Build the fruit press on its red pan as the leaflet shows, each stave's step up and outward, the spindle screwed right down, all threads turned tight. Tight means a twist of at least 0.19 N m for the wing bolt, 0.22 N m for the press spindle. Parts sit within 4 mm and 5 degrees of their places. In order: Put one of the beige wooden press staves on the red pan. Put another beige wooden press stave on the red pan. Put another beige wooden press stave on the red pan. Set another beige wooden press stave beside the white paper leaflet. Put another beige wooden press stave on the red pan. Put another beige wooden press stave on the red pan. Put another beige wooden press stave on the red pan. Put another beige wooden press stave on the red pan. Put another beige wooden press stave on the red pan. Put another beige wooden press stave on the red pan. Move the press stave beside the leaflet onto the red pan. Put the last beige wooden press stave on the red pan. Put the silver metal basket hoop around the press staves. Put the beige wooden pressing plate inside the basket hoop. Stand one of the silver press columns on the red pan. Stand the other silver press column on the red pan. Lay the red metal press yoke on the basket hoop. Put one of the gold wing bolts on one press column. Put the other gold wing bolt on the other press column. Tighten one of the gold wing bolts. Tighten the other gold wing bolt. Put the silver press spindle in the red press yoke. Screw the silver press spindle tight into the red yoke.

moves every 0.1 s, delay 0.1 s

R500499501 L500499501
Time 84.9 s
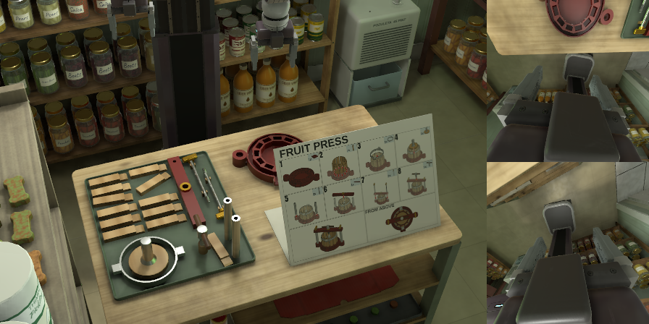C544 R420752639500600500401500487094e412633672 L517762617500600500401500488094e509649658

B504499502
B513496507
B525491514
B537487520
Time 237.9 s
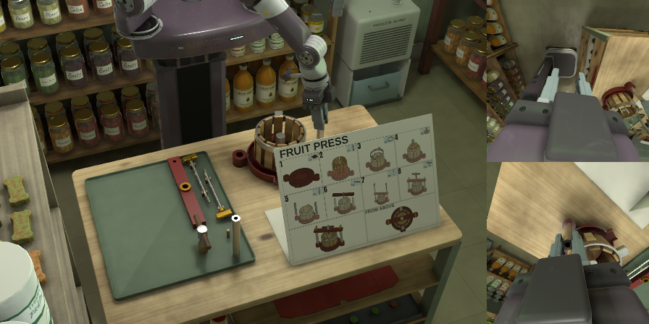C544 R550790586518598492458500409019e487694615 L568762688500600500519500402035e526649680

hold
hold
hold
R499500500500500500519
hold
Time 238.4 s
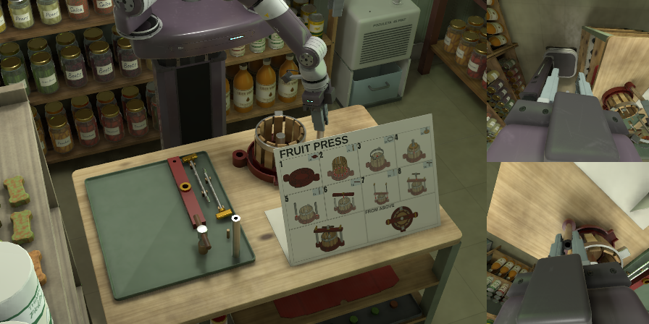C544 R550791586519598491458500409019e487695615 L568762688500600500519500402035e526649680

hold
hold
R498495501
R498488501
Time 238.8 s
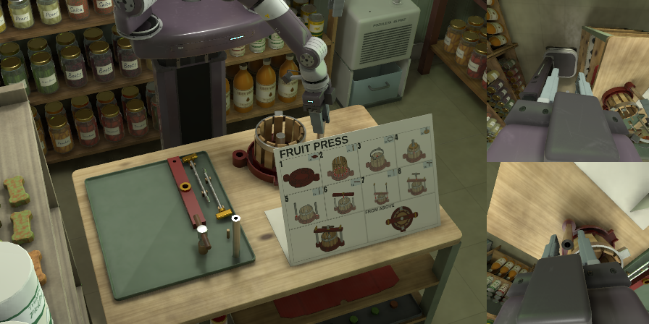C544 R550791586518598491458500409038e487695615 L568762688500600500519500402035e526649680

R499477501
R499465500
R497463499
R493469497500501500500
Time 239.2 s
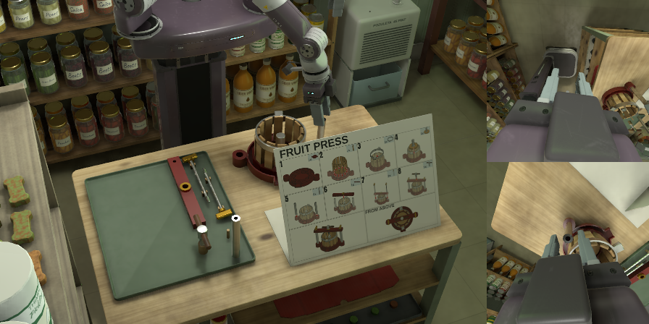C544 R550782586519598491458500409038e485689616 L568762688500600500519500402035e526649680

R487480492500503500500
R479491486500504500500
R470498477500507500500
R462500467499510500500
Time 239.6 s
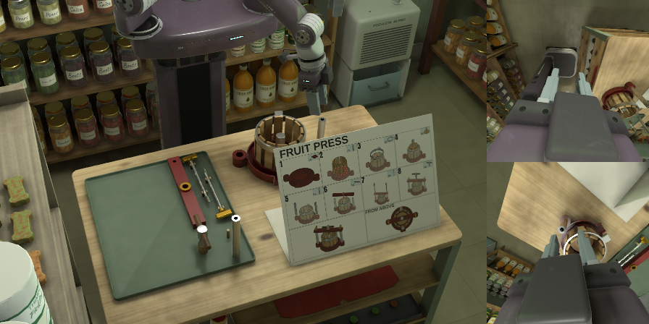C544 R545773582519598490455500411038e480682616 L568762688500600500519500402035e526649680

R456501459499512500500
R455500454498512500500
R456500450498513500500
R459500448498513499500
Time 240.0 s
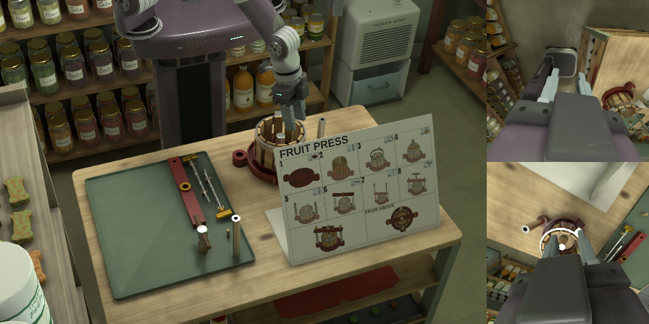C544 R528774566517598486441499419038e472678609 L568762688500600500519500402035e526649680

R461500446498513499500
R462500445498513499500
R462500445498513499500
R463500444498514499500
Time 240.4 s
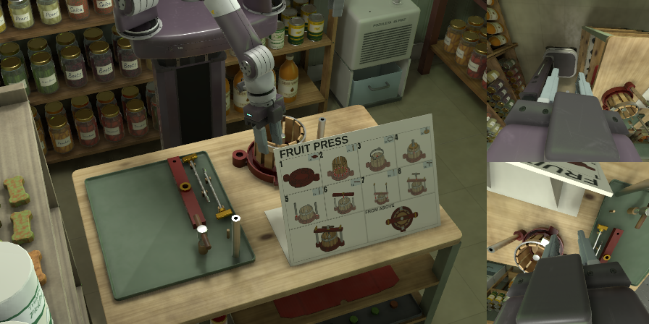C544 R511774543516597481427499432038e464680598 L568762688500600500519500402035e526649680

R466500442497513498500
R470500440497513498500
R477499444497512498500
R483500451498510498500
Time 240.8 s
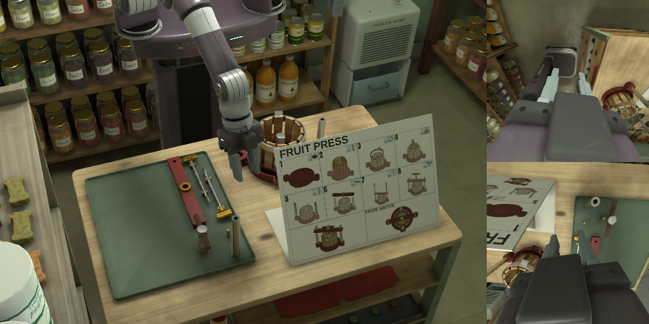C544 R497774519514596476415500447038e457687586 L568762688500600500519500402035e526649680

R489503462498507499500
R494509474498504499500
R498514484498502500500
R501516490
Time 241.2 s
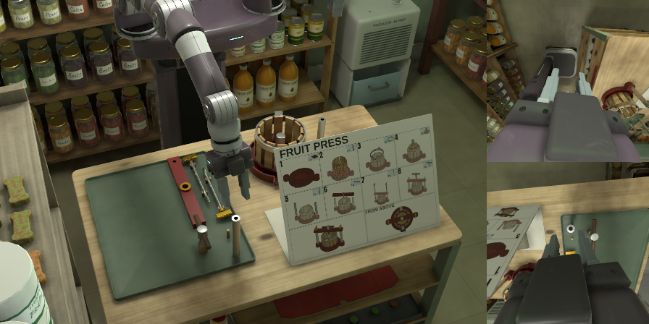C544 R491776502513595473410500457038e455701578 L568762687500600500519500402035e526649680

R502513495499501500500
hold
hold
hold
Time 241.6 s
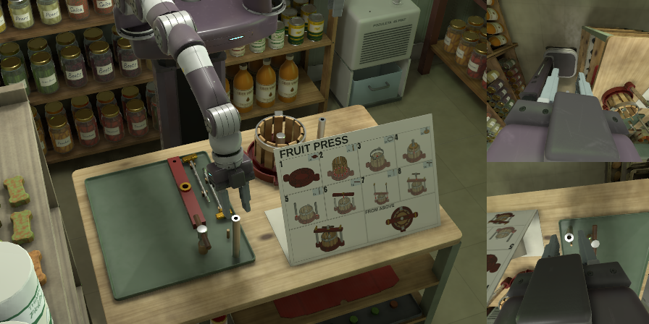C544 R492782499512595472409500458038e456708576 L568762687500600500519500402035e526649680

hold
hold
R498505501
R498511502
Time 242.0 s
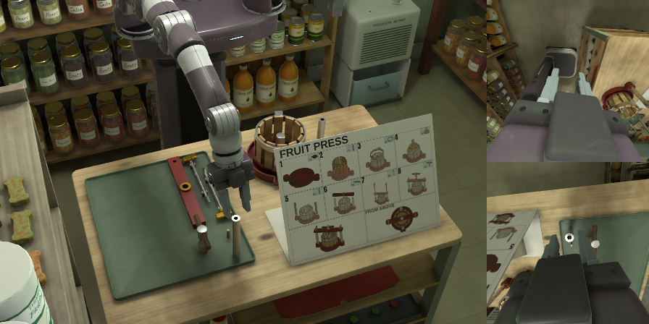C544 R492782499513595472409500458038e456708576 L568762688500600500519500402035e526649680

R498514502500500499500
R498514502
R498515501
R499515501
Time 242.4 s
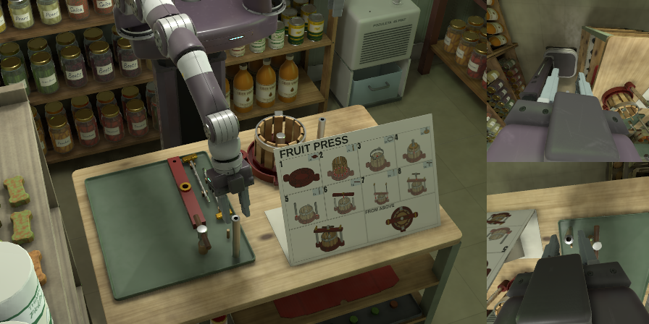C544 R492787500513595472409500458038e456710576 L568762688500600500519500402035e526649680

R499514501
R499510501
R499506501
R499501500500500500462
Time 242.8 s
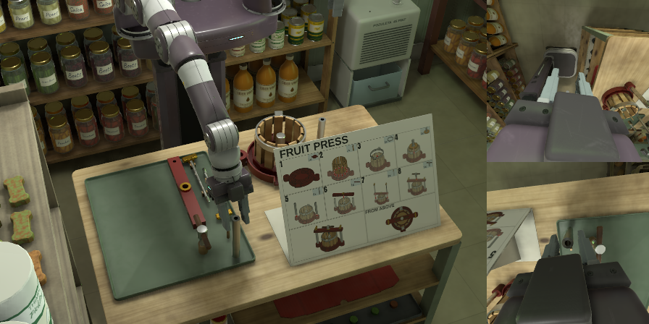C544 R492794500513595472409500458038e456715575 L568762688500600500519500402035e526649680

hold
R499499501
hold
R499497501
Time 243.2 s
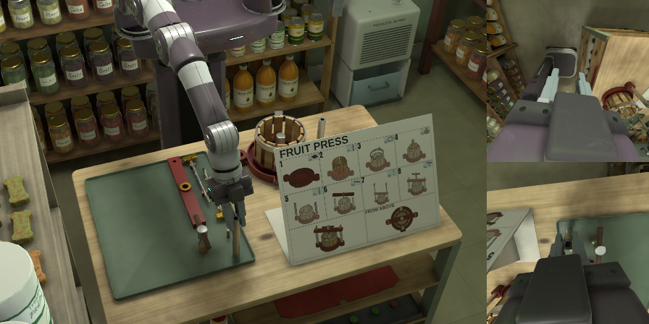C544 R492794500513595472409500458019e456716575 L568762688500600500519500402035e526649680

R499490501
R499482502
R499476506
R499473512
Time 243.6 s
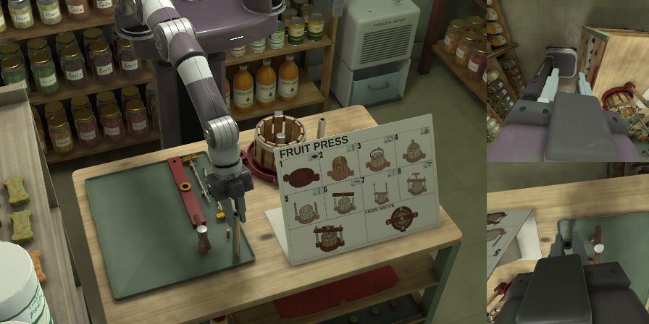C544 R492790500513595472409500458019e456712575 L568762687500600500519500402035e526649680

R499479525
R499488539
R500495552
R500498560
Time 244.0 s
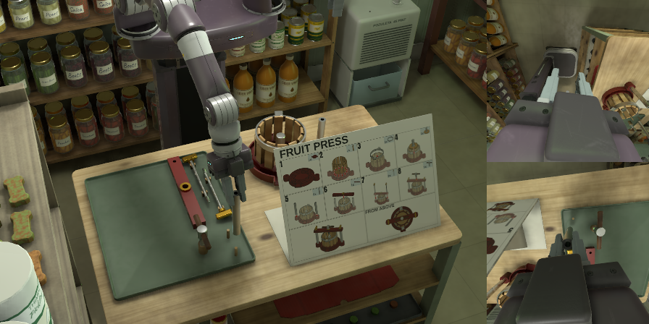C544 R492783512514595471409500458019e455696581 L568762688500600500519500402035e526649680

R500499563
R500499563
R500499563
R500498563
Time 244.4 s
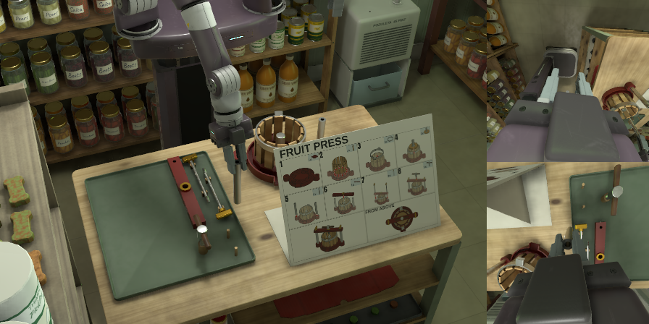C544 R493782538514595471409500458019e456680595 L568762688500600500519500402035e526649680

R500498563
R500499563501499500500
R500500563
R500500560
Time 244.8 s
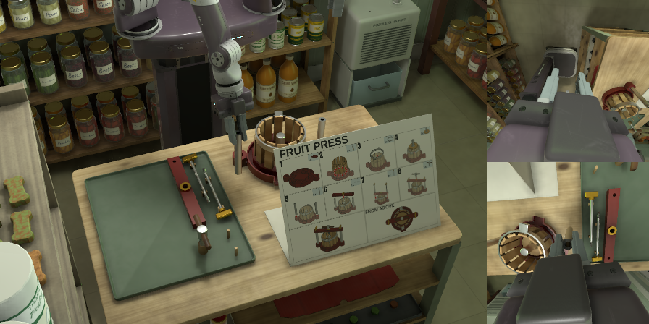C544 R493781564514595471410500457019e456672610 L568762688500600500519500402035e526649680

R500501550
R499504537
R499508521
R500511508
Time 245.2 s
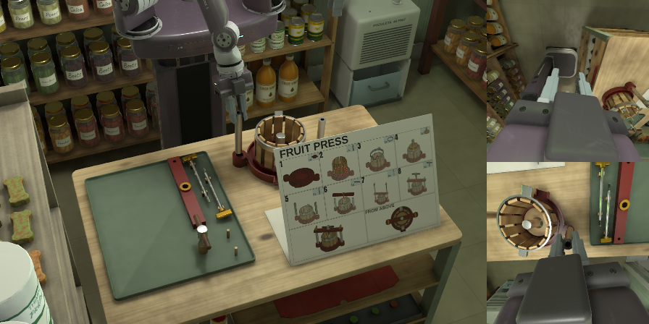C544 R494782583514595472410500457019e453670623 L568762688500600500519500402035e526649680

R500508501
hold
hold
hold
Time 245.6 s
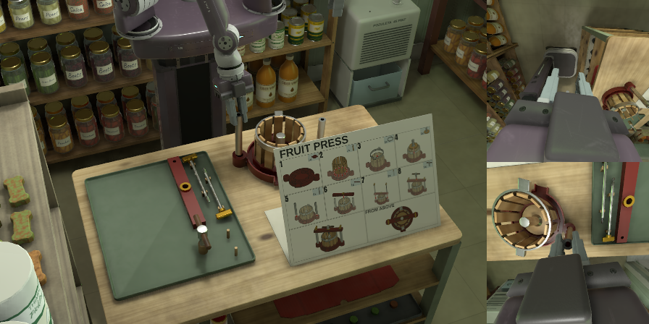C544 R494785584514595472410501457019e454672623 L568762688500600500519500402035e526649680

hold
R497500506494500497500
R494502510487500495500e472519530 Le500499500
R492502511486500494500e481513525
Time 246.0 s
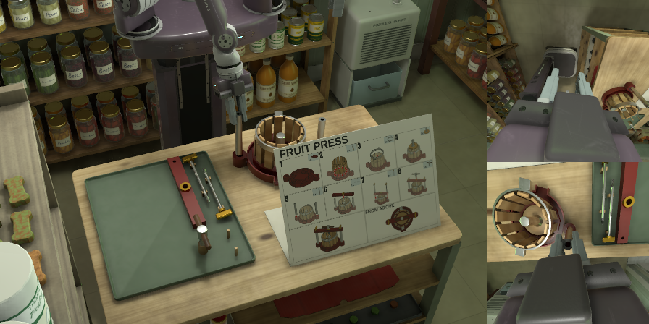C544 R494785585516593466410500457019e452674626 L568762687500600500519500402035e526649680

R493502511489500495500e495503512
R497502509491500495500e502500506
R500503505e505500503 Le498501499
R500504503e506500499
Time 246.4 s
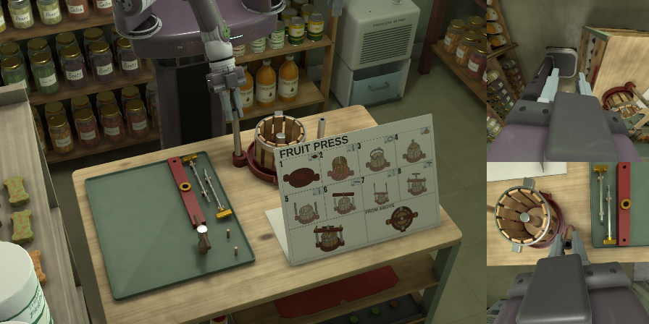C544 R492786590523585452410500457019e447677634 L567762688500600500519500402035e527649680

R498504502e503501499
R497502503500500499500e501501500
R496502503e501500501
R497501502501500500500
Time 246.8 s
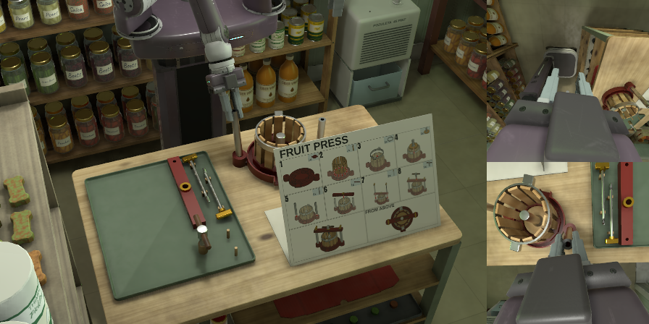C544 R492788591524584451410501457019e448678634 L568762688500600500519500402035e527649680

R500500498505500503500
R503499493509500505500
R505499489511500505500
R505498487510500505500
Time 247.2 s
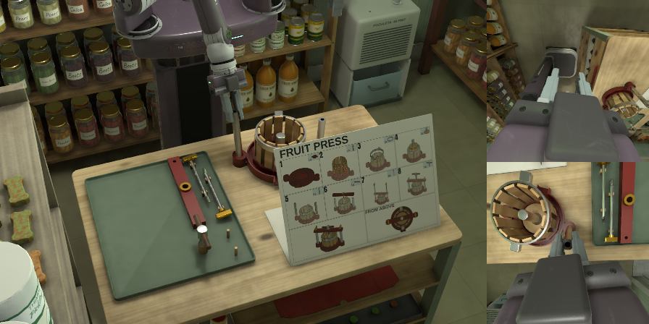C544 R492788589520589459410500457019e452675630 L568762688500600500519500402035e527649680

R505498487510500505500
R505499488509500504500
R504501492505500502500
R502502496
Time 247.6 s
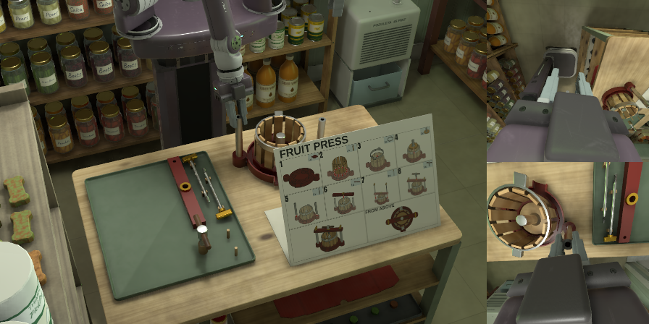C544 R494788584513595473410500457019e463669618 L568762688500600500519500402035e527649680

R501503498
R500503499
hold
R500500500
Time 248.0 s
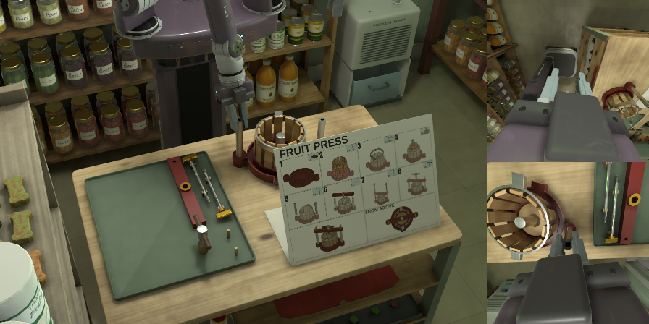C544 R495790584513595473410500457019e464671616 L568762688500600500519500402035e527649680

hold
hold
R499499500500500500519
hold
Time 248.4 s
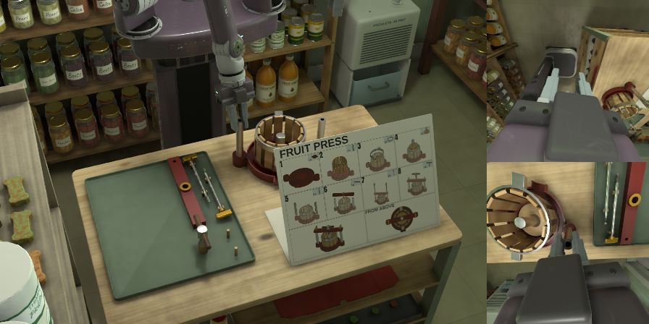C544 R495790584513595473410500457019e464671616 L568762688500600500519500402035e527649680

hold
hold
R499498500
R499491500
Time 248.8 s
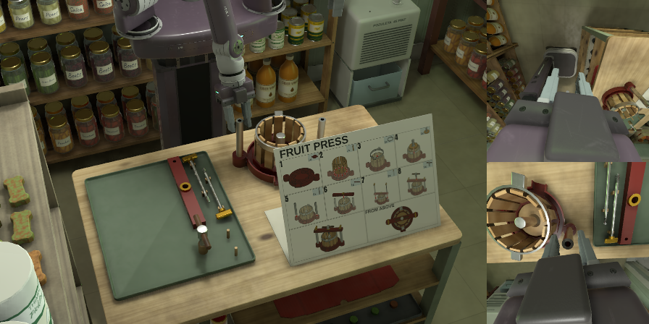C544 R495790584513595473410500457038e464671616 L568762688500600500519500402035e527649680

R499482499500500500507
R497473498
R493468495501501500500
R485474489503501501500
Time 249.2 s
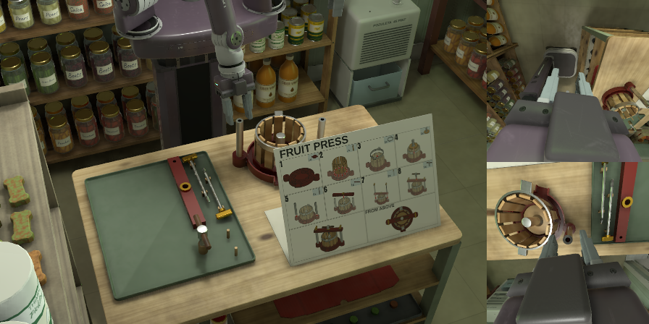C544 R494781583513595473410500457045e463665616 L568762688500600500519500402035e527649680

R477486482505502502500
R468500474507503503500
R461511468509503504500
R458524465509503504500
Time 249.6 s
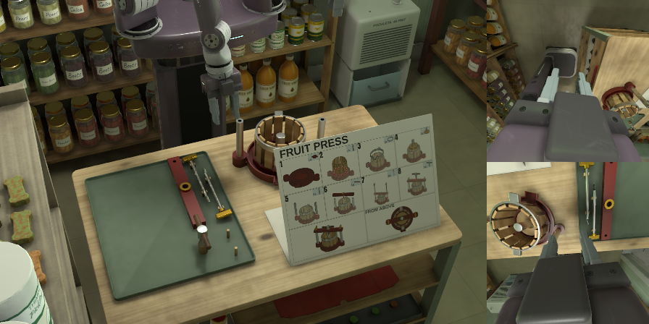C544 R483778575509598481408501460045e457658611 L568762688500600500519500402035e527649680

R459535466509503504500
R461544468508503504500
R464548471507503504500
R470548477505503504500
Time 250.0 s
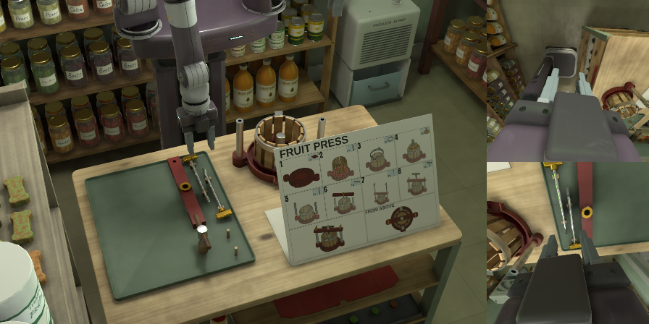C544 R467793561504600494407501464045e452670593 L568762688500600500519500402035e527649680

R476543482504502503500
R483533488502501502500
R490521493501501501500
R495510498
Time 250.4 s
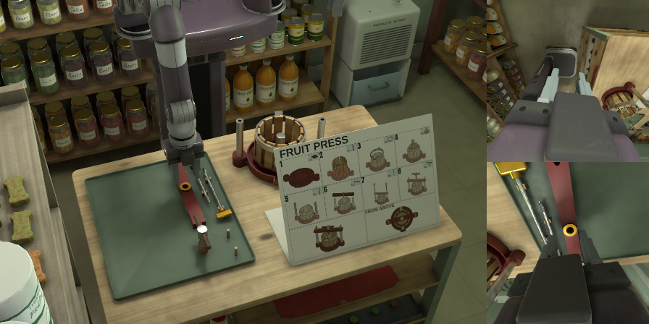C544 R458810554500600500406500467045e448686579 L567762687500600500519500402035e527649680

hold
hold
hold
R499499500
hold
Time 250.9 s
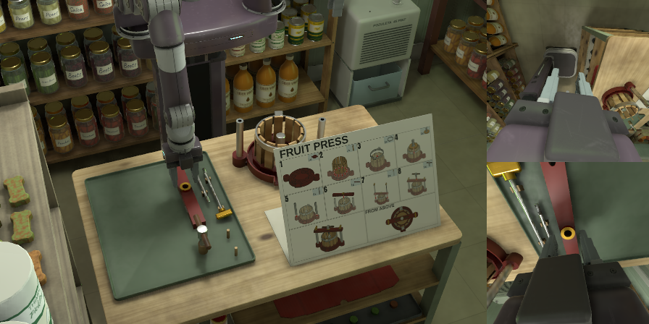C544 R457812553500600500405500468045e448689578 L568762688500600500519500402035e527649680

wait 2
R500505501
R499512501500499500500
R499516501
R499516501
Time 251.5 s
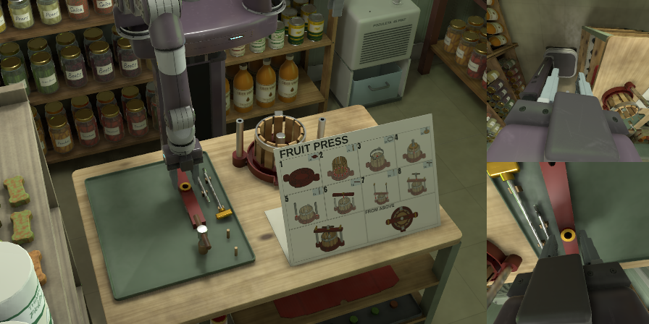C544 R457814553500600500406500467045e448691577 L568762688500600500519500402035e527649680

R499515501
R499512501
R499507501
R500502501499500500460
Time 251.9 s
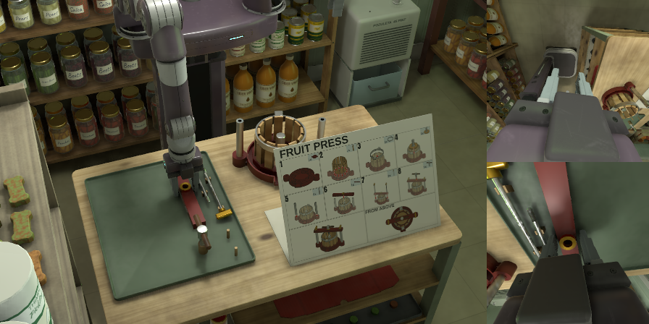C544 R457821553500600501406500467045e449697575 L568762688500600500519500402035e527649680

R499499501499500500460
R499499501500500500460
R499499501500500500490
R499497501500500500490
